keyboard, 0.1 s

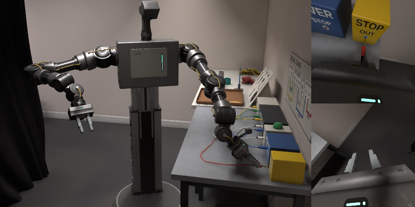R -329 529 1292, 36 68 -64, -87 0 -50, 34. L 446 675 1211, 73 66 -18, -24 0 -97, 12. Base. Camera 1551, 0 30 95, 100 2 0

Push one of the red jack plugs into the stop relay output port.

L> d6 s2 x12
